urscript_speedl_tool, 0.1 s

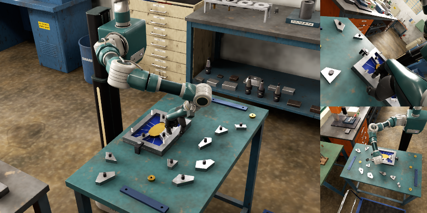R 39 911 1234, -1 100 2, -94 -2 34, 14, tips 15 26 125, 15 67 126, 7 44 67, -10 40 60, -22 40 54. Base. Camera 993, -1 53 85, 100 3 0

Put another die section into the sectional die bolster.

speedl(in_tool([0.165, -0.187, 0.006, -0.02, 0.00, -1.61]), a=5)
rq_move(217)
set_thumb([0.000, 0.000, 0.000])
set_index([0.000, 0.000, 0.000])
set_middle([0.000, 0.000, 0.000])
set_ring([0.000, 0.000, 0.000])
set_little([0.003, 0.004, 0.014])
set_base([0.000, 0.000, 0.00])
